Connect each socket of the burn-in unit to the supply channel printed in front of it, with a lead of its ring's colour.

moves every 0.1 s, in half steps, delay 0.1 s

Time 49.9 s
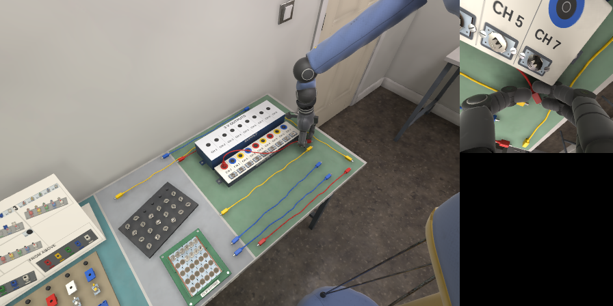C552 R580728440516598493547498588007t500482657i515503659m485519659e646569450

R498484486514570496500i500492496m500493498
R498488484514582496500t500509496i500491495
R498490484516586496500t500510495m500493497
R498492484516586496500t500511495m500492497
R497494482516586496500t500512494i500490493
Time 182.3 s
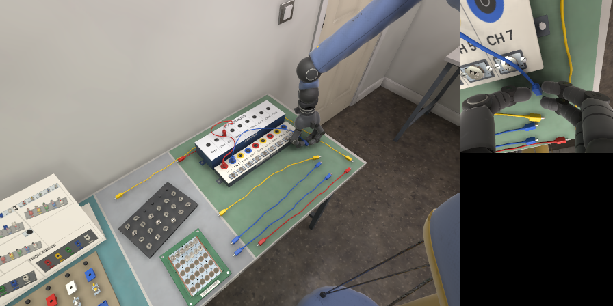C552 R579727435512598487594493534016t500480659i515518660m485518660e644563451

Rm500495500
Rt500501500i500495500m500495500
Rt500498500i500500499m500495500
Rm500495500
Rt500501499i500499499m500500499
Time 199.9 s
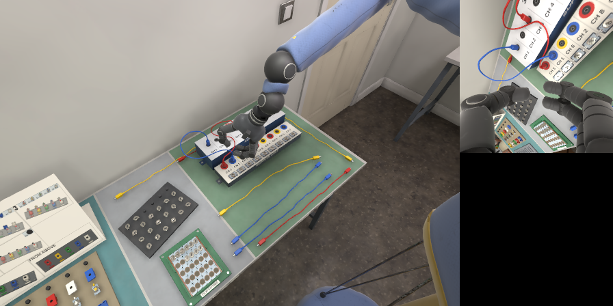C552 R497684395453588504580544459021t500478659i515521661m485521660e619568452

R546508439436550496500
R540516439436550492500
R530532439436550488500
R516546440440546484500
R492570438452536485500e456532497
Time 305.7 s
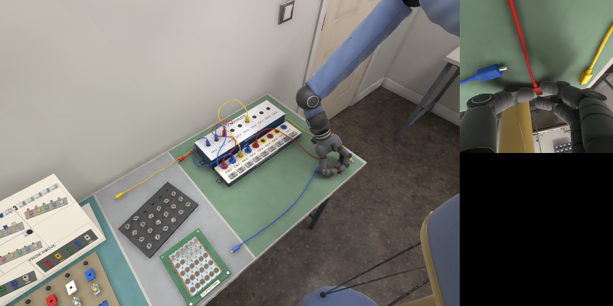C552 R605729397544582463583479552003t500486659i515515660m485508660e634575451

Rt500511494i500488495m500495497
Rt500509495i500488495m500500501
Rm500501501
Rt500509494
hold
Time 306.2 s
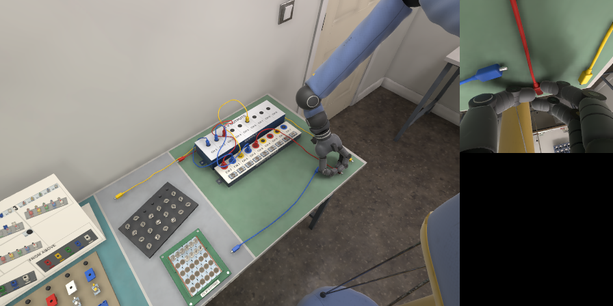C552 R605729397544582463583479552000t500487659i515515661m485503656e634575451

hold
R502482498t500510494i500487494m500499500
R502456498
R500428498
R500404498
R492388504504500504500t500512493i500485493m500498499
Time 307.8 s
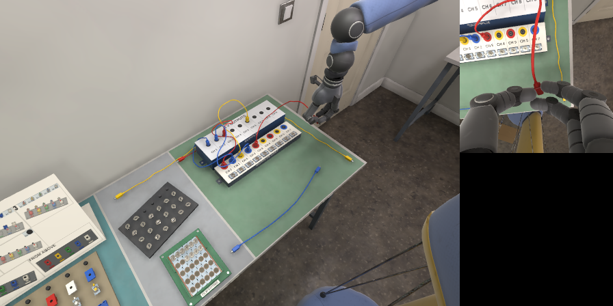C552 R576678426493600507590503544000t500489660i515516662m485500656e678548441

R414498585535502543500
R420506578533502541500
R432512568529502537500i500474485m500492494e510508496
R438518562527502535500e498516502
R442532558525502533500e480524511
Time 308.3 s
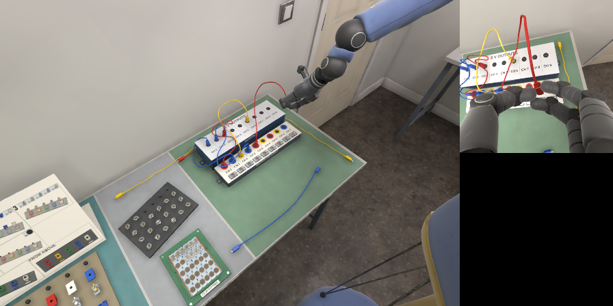C552 R553679449461585535586521546000t500489660i515516662m485500656e681549440

R448550554523502529500e455532521
R463562541517500520500e443532526
R479566525e439532522
R490554512
R498542504
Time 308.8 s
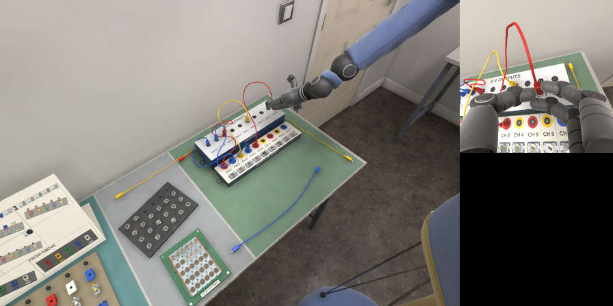C552 R540693462446570547582530549000t500489660i515516662m485500656e669557445

R500520500t500520486i500475485m500492495
Rt500517489i500477488m500495497
Rt500514491i500480489m500497498
Rt500510493i500483491m500500499
Rt500510493
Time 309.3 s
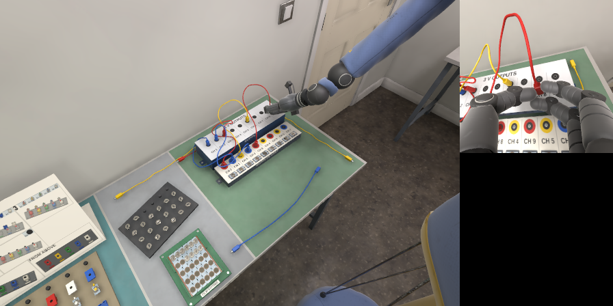C552 R540699462446569547582530549000t500488660i515516662m485500657e664559447

hold
hold
R492498506
R481498519
R473502527
R469508531
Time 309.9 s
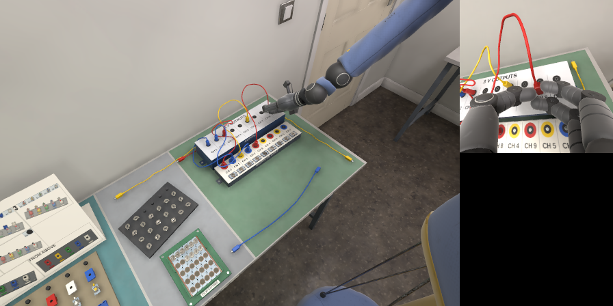C552 R537699465446569548582530549000t500488660i515516662m485501657e662560447

R471512527
R479514521
R486514510
R492514504
R498508502
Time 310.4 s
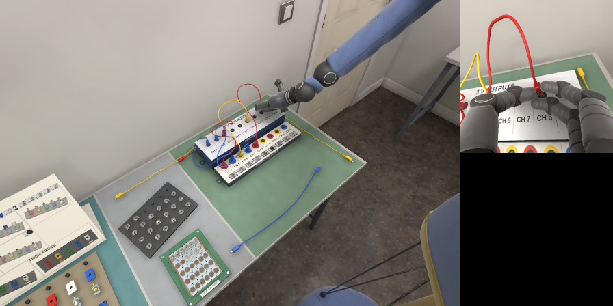C552 R530704472446569547582530549000t500488660i515516662m485501657e655562449

hold
hold
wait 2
R502498498
R502500498
R502500496
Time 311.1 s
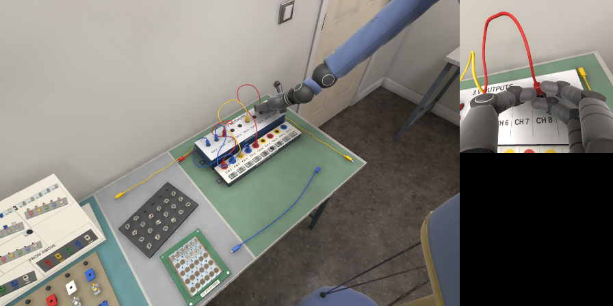C552 R530706472446569547582530549000t500488660i515516662m485501657e653563449

R502500496
hold
R504500496t500512493i500481490m500497499
R504498496t500514491i500480489m500496498
R504498496t500516489i500478487m500494496
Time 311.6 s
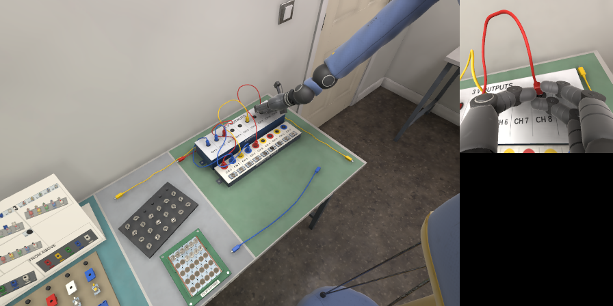C552 R530706472446569548582530549000t500488660i515515662m485501657e653563449

R502496496t500514491i500480489m500496498
R504498494502500498500t500510493i500483490m500499499
R504498494502500496500t500510494i500483491
R504498492500500494500t500511493i500483490
R504498492500500494500t500510494i500483491m500499499
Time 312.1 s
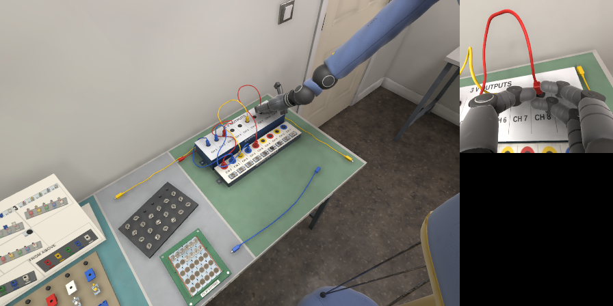C552 R531706471447570548582528550000t500488660i515515662m485501657e653563449

R506498494500500494500t500512492i500482490m500498498
R506498494500500494500t500514490i500480488m500496497
Rt500515490
Rt500511493i500483490m500499499
Rt500513491i500481489m500497498
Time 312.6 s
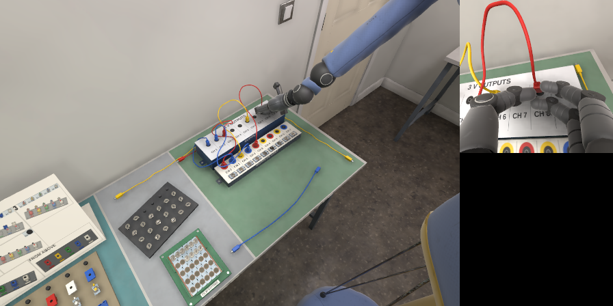C552 R532707470450572548583525550000t500488661i515515662m485501657e653563449

Rt500515490i500479488m500496497
Rt500517488i500478487m500494496
Rt500519486i500476485m500493495
Rt500521485i500475484m500491494
R502500498
R502504498i500474484
hold
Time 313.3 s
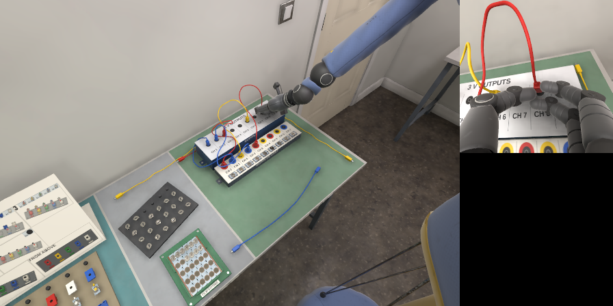C552 R531707470450572548583525550000t500488660i515515662m485499656e653563449

R502504496
hold
hold
R502502498
hold
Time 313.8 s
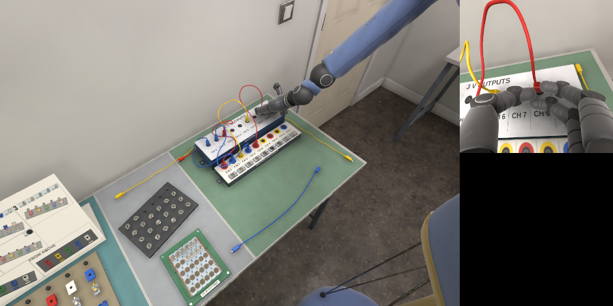C552 R532707470450572548583524550000t500488660i515515662m485499656e652563450

R502504498
R502506498
R502508498
R500508498
R500506498494500494500
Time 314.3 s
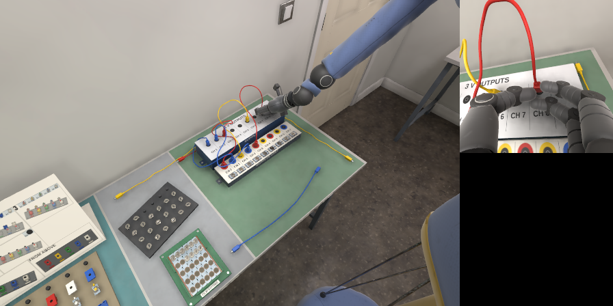C552 R532708470450572548583524550000t500488660i515515662m485499656e651564450

R500506498490500488500
R500506498488500486500
R500506500488500488500
R502504500492502492500
hold
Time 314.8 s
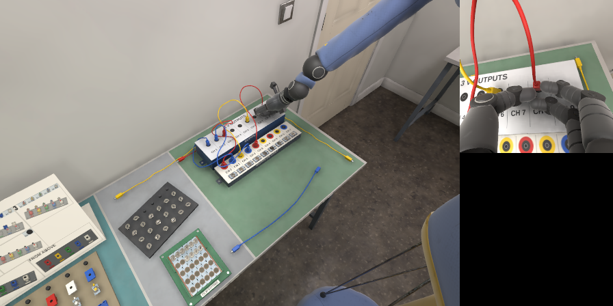C552 R532709470457581541585521548000t500488661i515515662m485499656e651563450

hold
R502502500t500518488i500479488m500493495
R502500500t500507496i500491496m500497498
R500498500t500499500i500501500m500501500
R500496500t500498500i500502500m500502500
Rt500496500i500504500m500504500
R500494500t500495500i500505500m500505500
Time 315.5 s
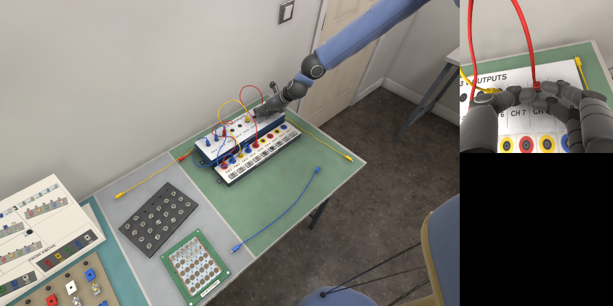C552 R532709470458581541586520547000t500487660i515516662m485500657e651563450

Rt500488500i500510499m500515501
R504490496t500486499i500513499m500522503
R512470488t500490498i500508499m500520503
R515446476t500495499i500502499
R503426458496502502500t500499499
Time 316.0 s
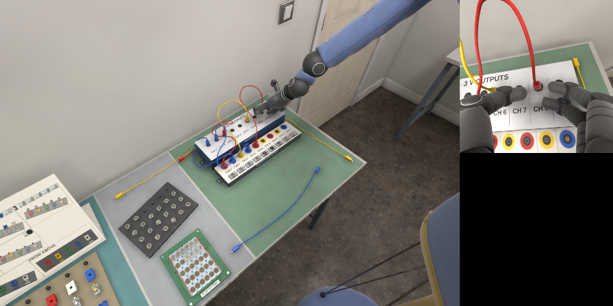C552 R533705469459581541586520547031t500472659i515529660m485523659e653562449

R480418443490510504500
R442432430480522509500m500501500
R410454423470534511500i500499500
R392470425468538511500
R388478427468538511500
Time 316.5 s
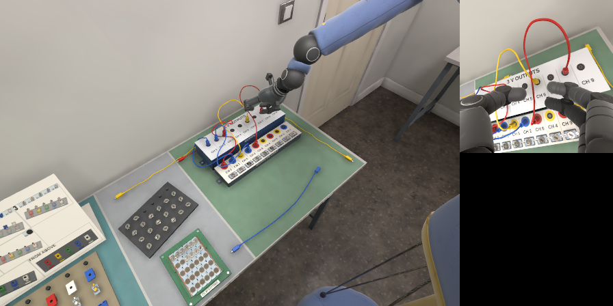C552 R520688451459584534591534525032t500472659i515527660m485526660e651561450

R386482427470538511500t500501500
R388484427472536509500e372518506
R390488429472536507500e370508502
R386488431472536507500
R386492431474536505500
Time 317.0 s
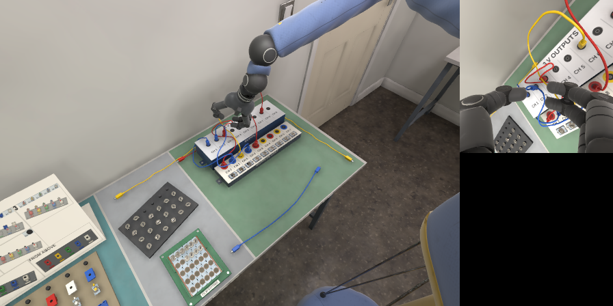C552 R488685432461589524588543482031t500472659i515526660m485526660e619566452

R388496433474534505500
R386496433474534505500
R388498435476536505500
R386498435476536503500e381516463
R386500435476536503500e387518459
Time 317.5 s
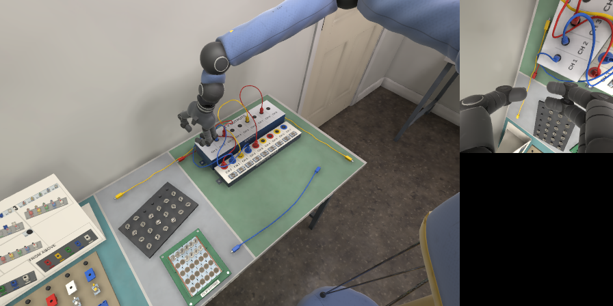C552 R456685414464592514574537444031t500472659i515526660m485526660e584571447

R386502435476536503500e391524453
R388508437476536501500e392528447
R386510439478536501500e392532439
R386516439478538501500e396536433
R388522439476538499500e398542425
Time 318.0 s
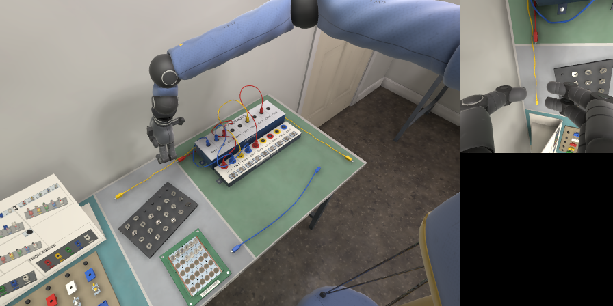C552 R424688397468595504549520415031t500472659i515526660m485526660e553577433

R390530441476538497500e402546417
R394546445480536499500e403550409
R403562451484530498500e407552401
R417576462490516500500
R435586474498506502500
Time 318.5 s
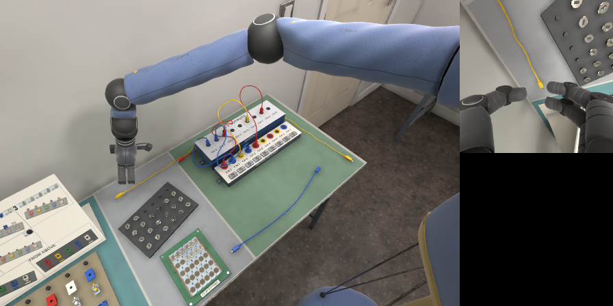C552 R394702382471595494519499402031t500472659i515526660m485526660e526589409

R456582485
R470570491
R480552495
R488536496
R496518500
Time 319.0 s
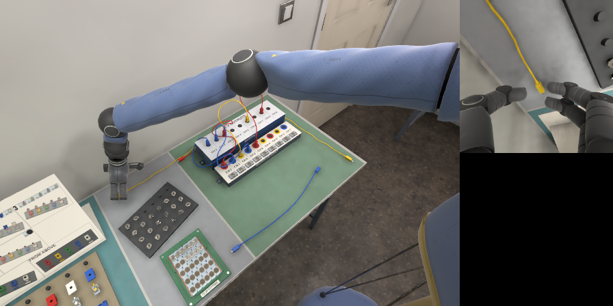C552 R383721378471595494518499402031t500472659i515526660m485526660e512600388

hold
hold
hold
hold
hold
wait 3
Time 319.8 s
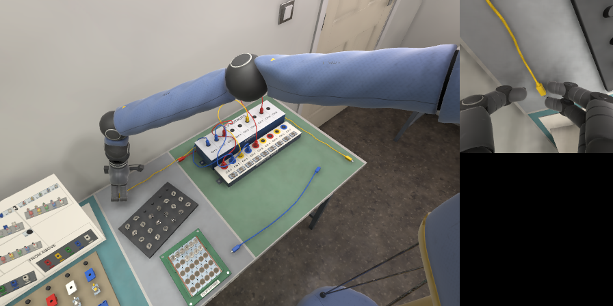C552 R383723378470595494518500402031t500472659i515526660m485526660e512602386

R504496498
hold
hold
hold
R498500492500490500500t500501500i500499500m500499500
R492504488500480500500t500504498i500497499m500497499
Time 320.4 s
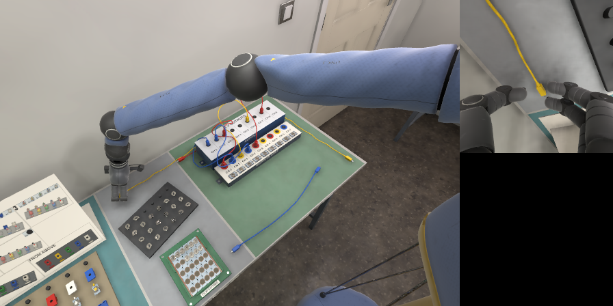C552 R383723378470595494519500402031t500472659i515526660m485526660e512602386

R492506486500474500500t500501500i500499500m500499500
R494506486500472500500t500504499i500496499m500496499
R494506490500478500500t500500501i500499500m500499500
R496504492500486502500t500499501i500500501m500500501
R500500494i500501501
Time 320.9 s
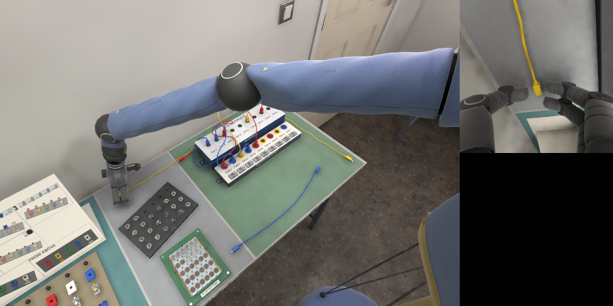C552 R380726375472595487540499408025t500476658i515523659m485523659e506602377

hold
Rm500501500
hold
R504498496
R502500496502498498500
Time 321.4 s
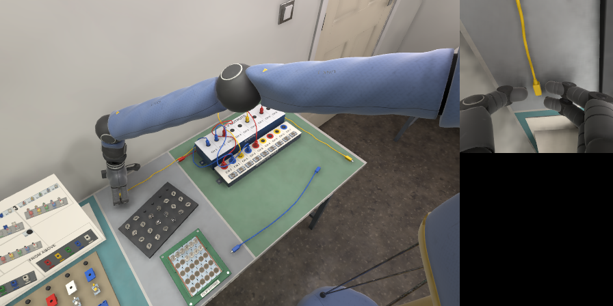C552 R380726375472595487542500409028t500474659i515524660m485524660e506602377

R500502494
R498502492
R500504494
R500504494
R502504494
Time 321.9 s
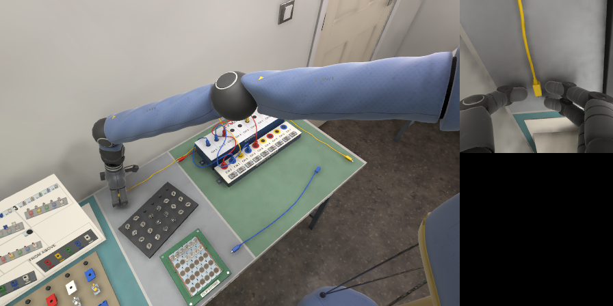C552 R378728374473595487543500409028t500474659i515524660m485525660e503603370

R502504494
R508494498
hold
Ri500501501
hold
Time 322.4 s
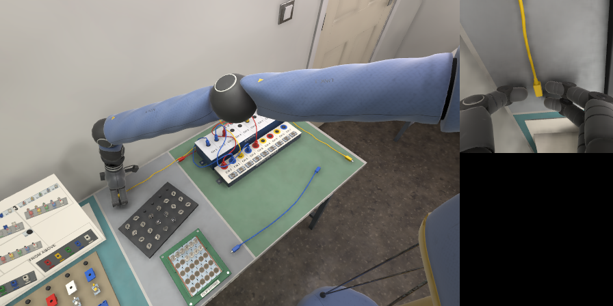C552 R378729374473595487543500409028t500474659i515524660m485525660e503604369

hold
hold
Rt500505500i500495500m500495500
hold
Rt500505500i500495500m500495500
Rt500503500i500495500m500495500
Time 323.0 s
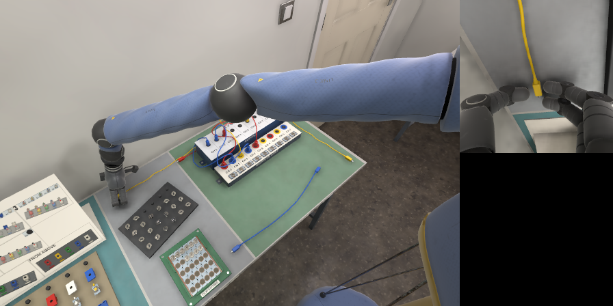C552 R378729374473595487542500409020t500478659i515520660m485521660e503604369

Rt500503500i500495500m500495500
Rt500503500i500495500m500495500
Rt500504500i500495500m500495500
Rt500504500i500495500m500495500
Rt500504500i500495500m500495500
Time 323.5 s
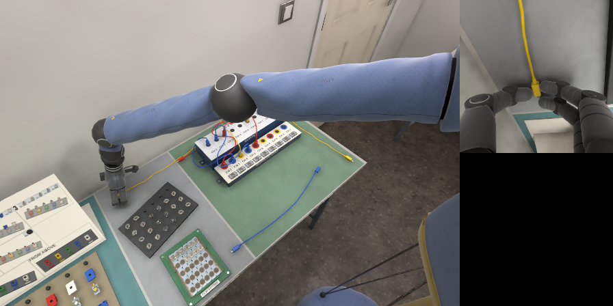C552 R378729374473595487542500409009t500483659i515514660m485514660e503604369

Rt500499500i500499500m500495500
Rt500500499i500499499m500498500
Rt500508495i500493496m500495497
Rt500516491i500487493m500491494
Rt500515491i500487493m500491494
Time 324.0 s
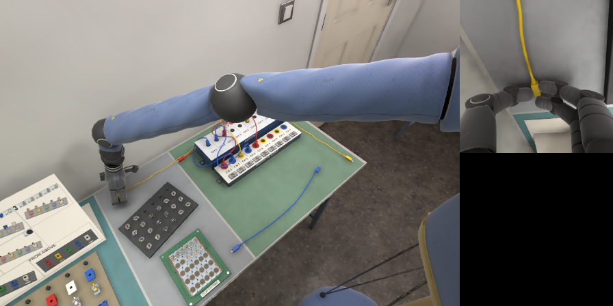C552 R378729374473595487542500409003t500484658i515513660m485508659e503604369

Rt500515491i500485492m500492495
Rt500515491i500483491m500493497
Ri500482490
Rt500517489i500480489m500495498
Rt500518488i500478488m500494497
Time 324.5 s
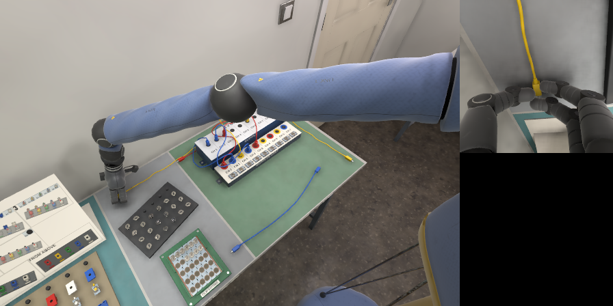C552 R378728375473595487542500409000t500486659i515514661m485500655e503604369

Rt500520487i500477487m500494496
Rt500521486i500476486m500493495
R508490496i500475486m500493495
R508464496
R506430498500500502500
R504396496500500504500i500474484m500492495
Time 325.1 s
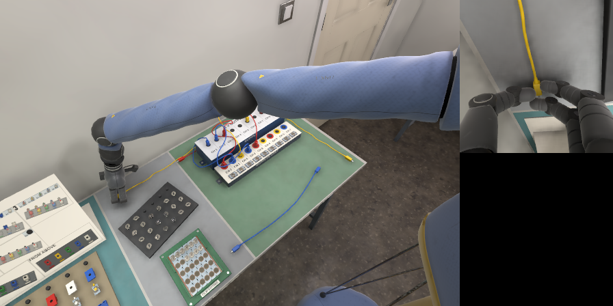C552 R378726374473595487542500409000t500488659i515515662m485499656e504602373

R504374494498500506500
R496358490496500510500
R488352486496500512500
R484352484498500512500
R486352486498500512500e513436534
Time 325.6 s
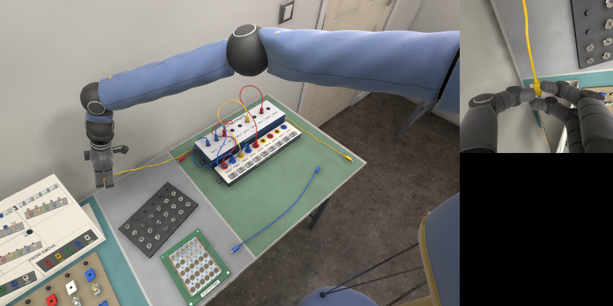C552 R377692373465593487542503409000t500488659i515515662m485499656e513586396

R488352488496500512500
R492348490496500512500
R496352494498500512500
R500358496498500512500
R502374494
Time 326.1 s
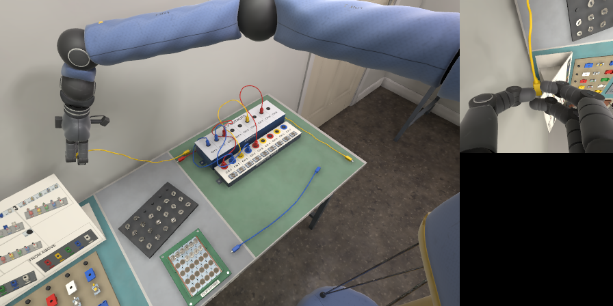C552 R373651371454587486540507409000t500488659i515515662m485499656e520569407

R502392498i500473483
R500414494e490452490
R500428494
R502436496
R502442498
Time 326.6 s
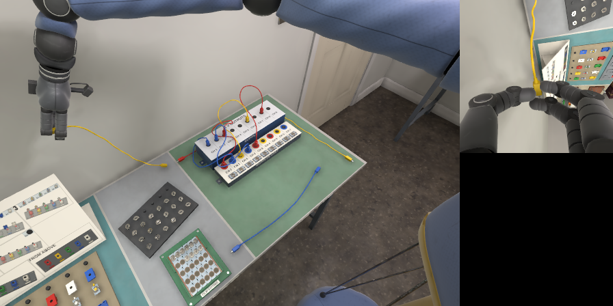C552 R373624371451586485540507409000t500487659i515515662m485499656e521556409

R502448498
R502452498
R502452498
R502452498
R502442498498504500500
